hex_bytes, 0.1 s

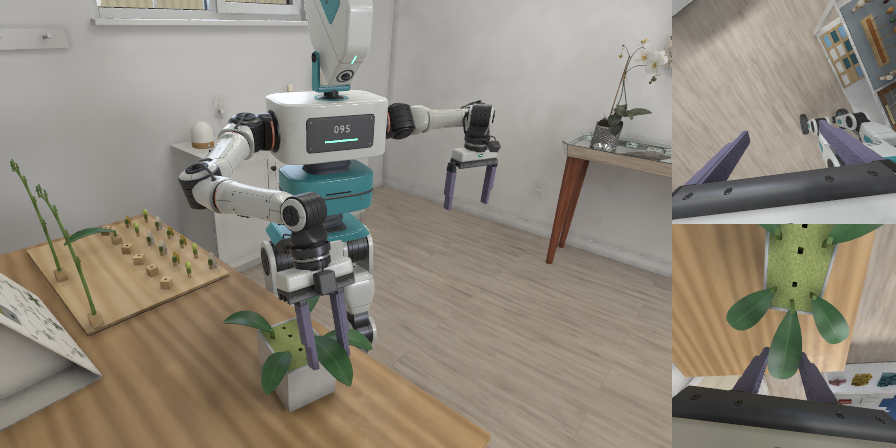R -2 541 592, 18 94 -29, 85 0 53, 52. L 404 496 1204, 0 100 0, -91 0 -41, 128. Base. Camera 713, 1 43 90, 100 -2 0

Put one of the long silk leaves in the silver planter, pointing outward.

7FD80281D8008008009E4800800800800800800000800800800
